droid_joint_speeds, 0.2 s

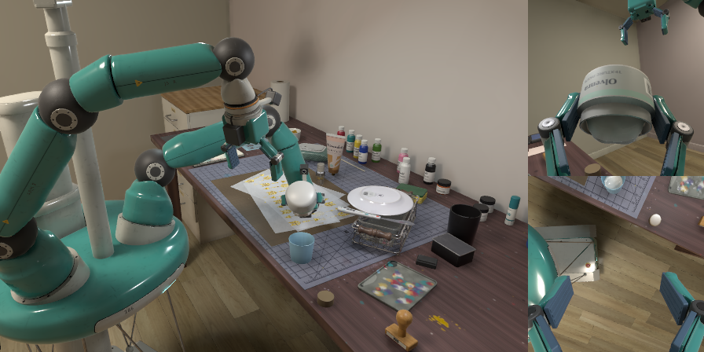R joints -42 42 54 -4 88 -47, 458 121 1111, 0 25 -97, 100 0 0, 95. L joints 49 51 96 72 115 15, 449 330 957, 35 -79 50, -88 -46 -12, 74. Torso joints 478. Camera 910 -496 1443, -52 75 -41, 82 57 -1

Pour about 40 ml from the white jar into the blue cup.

[0.00, 0.00, 0.00, 0.00, 0.00, 0.00, 0.01, 0.01, -0.02, 0.07, 0.12, -0.06, 0.26, 0.33, 0.000]
